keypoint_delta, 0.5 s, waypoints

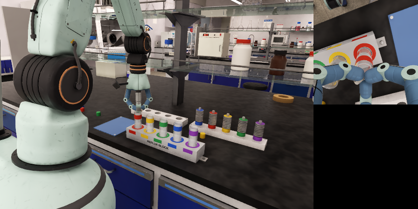R -66 279 765, 0 100 0, -11 0 99, 4, tips 0 -11 132, 6 3 130, -10 6 133. Base. Camera 1205, 1 31 95, 100 -2 0

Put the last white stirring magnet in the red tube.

R501500499500499496498499505t500497500i503501500m497502500 B500500500
